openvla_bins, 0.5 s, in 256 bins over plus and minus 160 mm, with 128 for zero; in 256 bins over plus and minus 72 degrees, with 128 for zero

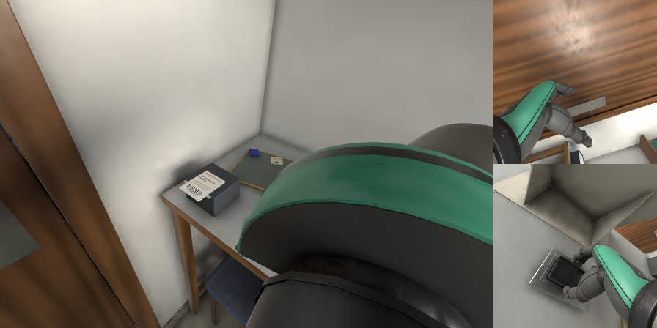R 486 170 533, 1 79 61, -66 46 -59, 49, tips 15 15 124, 24 78 125, 7 78 125, -10 43 56, -22 41 51. L -394 251 24, 30 -79 53, 95 18 -27, 96, tips 15 12 123, 21 -106 124, 4 -106 125, -13 -107 122, -28 -104 102. Base. Head -60 33. Camera 1351, 8 -81 -58

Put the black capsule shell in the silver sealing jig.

131 131 131 126 123 135 92 128 128 128 128 128 128 128 128 128 128 128 128 128 128 128 128 128 128 128 128 128 255 128 128 128 128 128 128 128 128 128 128 128 128 128 128 128 128 128 128 128 128
